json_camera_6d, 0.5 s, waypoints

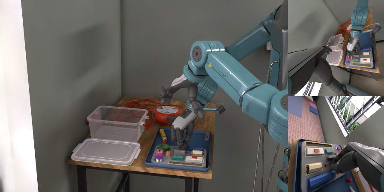R 132 180 1302, -4 96 29, -84 12 -53, 0, tips 15 35 125, 16 54 126, 6 44 65. L 116 48 1096, -1 95 30, 56 25 -79, 96, tips 15 36 106, 21 -129 107, 4 -130 108. Base. Camera 598, 1 -95 -30
{"right": {"position": [0.132, 0.180, 1.302], "rotation": [0.541, 0.264, -0.798, -0.840, 0.124, -0.528], "gripper": 0.000, "thumb": [0.015, 0.035, 0.125], "index": [0.016, 0.054, 0.126], "middle": [0.006, 0.044, 0.065]}, "left": {"position": [0.116, 0.048, 1.096], "rotation": [0.831, -0.160, 0.533, 0.556, 0.255, -0.791], "gripper": 0.096, "thumb": [0.015, 0.036, 0.106], "index": [0.021, -0.129, 0.107], "middle": [0.004, -0.130, 0.108]}, "base": [0.000, 0.000, 0.000]}

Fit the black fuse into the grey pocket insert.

{"right": {"position": [0.132, 0.180, 1.302], "rotation": [0.541, 0.265, -0.798, -0.840, 0.124, -0.529], "gripper": 0.005, "thumb": [0.015, 0.034, 0.124], "index": [0.015, 0.061, 0.126], "middle": [0.006, 0.044, 0.072]}, "left": {"position": [0.116, 0.048, 1.096], "rotation": [0.829, -0.163, 0.536, 0.560, 0.247, -0.791], "gripper": 0.096, "thumb": [0.015, 0.037, 0.107], "index": [0.021, -0.129, 0.107], "middle": [0.004, -0.131, 0.108]}, "base": [0.000, 0.000, 0.000]}
